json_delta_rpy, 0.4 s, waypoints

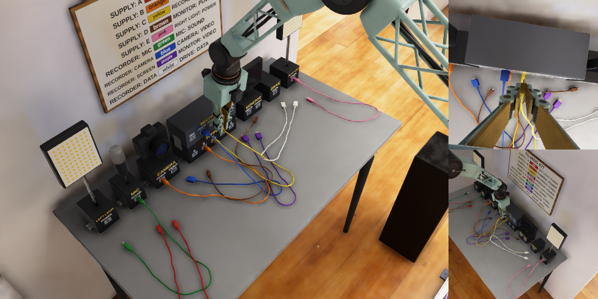R 984 2 141, 16 -1 -99, 0 -100 1, 11. Base. Camera 211 726 1168, 49 -46 -74, -72 -69 -4

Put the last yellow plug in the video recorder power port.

{"arm": {"position": {"x": 6.8, "y": 1.4, "z": 0.5}, "rotation": {"roll": 0.6, "pitch": -0.7, "yaw": 0.0}, "grip": 0.00}}
